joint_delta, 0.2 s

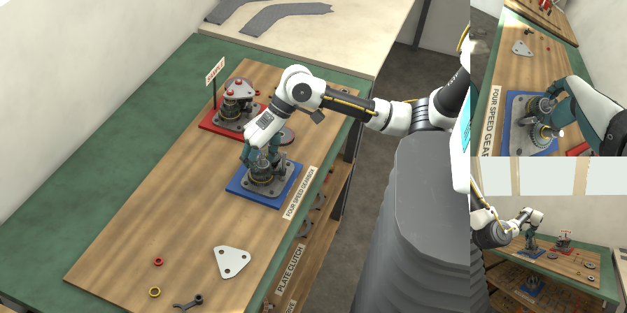R joints 3 18 105 43 -78 -40, 428 -243 100, 0 0 -100, 69 72 0, 34, tips 15 21 124, 24 71 125, 6 70 125, -10 43 56, -22 42 51. Torso joints 440. Camera 292 715 1074, 15 -69 -70, -98 -21 1

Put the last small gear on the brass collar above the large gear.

R500500499500501499485t500508499i500496499m500497499r500500500l500500500
